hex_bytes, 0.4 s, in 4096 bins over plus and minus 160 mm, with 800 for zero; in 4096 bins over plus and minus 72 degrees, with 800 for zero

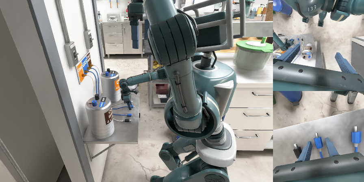R -64 771 1026, 20 98 -1, -3 0 -100, 42. L 16 149 592, 0 100 0, -37 0 -93, 110. Base. Camera 785, -1 52 85, 100 2 0

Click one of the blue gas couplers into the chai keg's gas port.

800800800800800800FB2800800800800800800000800800800
